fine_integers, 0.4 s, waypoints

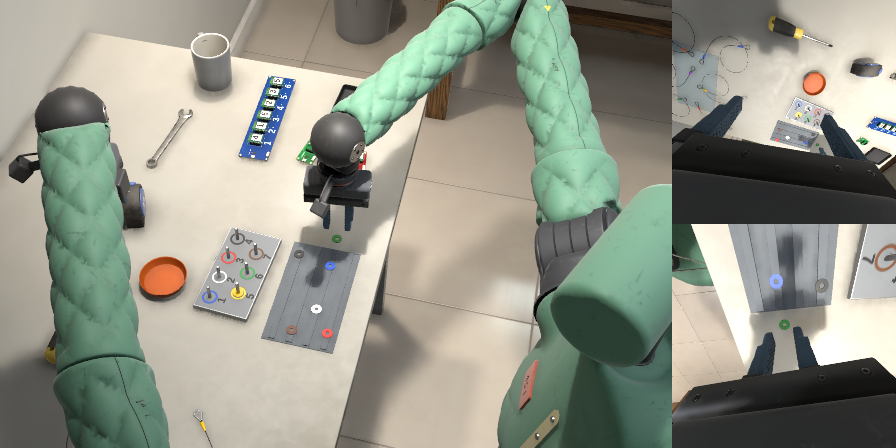R 472 -380 51, 0 0 -100, 100 0 0, 27. L 773 -138 293, 0 0 -100, 0 -100 0, 110. Camera 368 578 1254, 7 -62 -78, -99 -12 1
47243,-38021,5128,-22216,-22170,18,2679,77342,-13788,29270,-31398,-13,33,11000

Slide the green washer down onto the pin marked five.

47281,-38106,1177,-22278,-22204,-24,2679,77311,-13833,29283,-31392,-16,18,11000
